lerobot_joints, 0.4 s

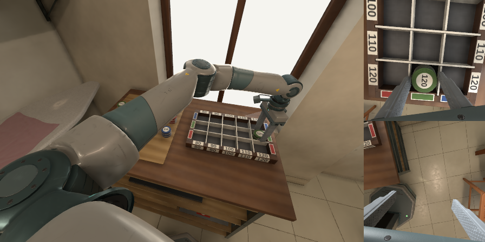R joints -25 130 34 120 -57 75 -134, 473 -340 283, 0 0 -100, 0 -100 0, 128. L joints 91 6 -101 62 -84 81 0, 720 -6 51, 0 0 -100, 83 56 0, 65. Torso joints 647. Base. Head 35 43. Camera 123 45 577, 59 42 -69, 57 -82 0
{"right_j1.pos": -25.4, "right_j2.pos": 130.0, "right_j3.pos": 34.4, "right_j4.pos": 119.5, "right_j5.pos": -57.3, "right_j6.pos": 75.2, "right_j7.pos": -134.2, "right_grip.pos": 100, "left_j1.pos": 90.8, "left_j2.pos": 5.8, "left_j3.pos": -100.6, "left_j4.pos": 61.7, "left_j5.pos": -84.5, "left_j6.pos": 80.9, "left_j7.pos": -0.4, "left_grip.pos": 51, "t1.pos": 646.9, "forward.pos": 0.0, "left.pos": 0.0, "turn_left.pos": 0.0, "pan.pos": 34.8, "tilt.pos": 43.5}

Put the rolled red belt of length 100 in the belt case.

{"right_j1.pos": -25.7, "right_j2.pos": 129.9, "right_j3.pos": 34.2, "right_j4.pos": 120.0, "right_j5.pos": -57.8, "right_j6.pos": 74.6, "right_j7.pos": -133.8, "right_grip.pos": 100, "left_j1.pos": 92.3, "left_j2.pos": 6.6, "left_j3.pos": -100.4, "left_j4.pos": 63.1, "left_j5.pos": -83.5, "left_j6.pos": 81.9, "left_j7.pos": 0.0, "left_grip.pos": 51, "t1.pos": 652.3, "forward.pos": 0.1, "left.pos": 0.0, "turn_left.pos": 0.0, "pan.pos": 34.8, "tilt.pos": 43.5}
